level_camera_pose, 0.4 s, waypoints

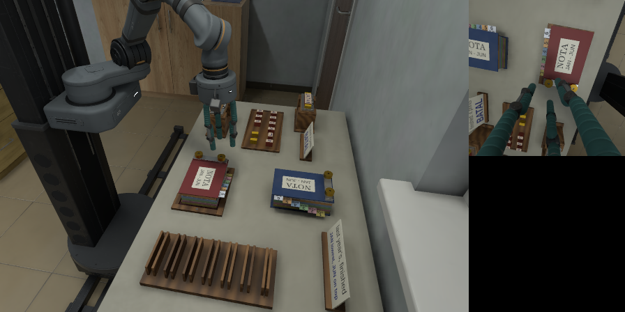R -28 521 730, 7 100 -3, -73 3 -68, 50. Base. Camera 655, 1 62 78, 100 -2 0
R493630432507600497427503432050 B500500500

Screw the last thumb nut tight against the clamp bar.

R494615432531595493453509412050
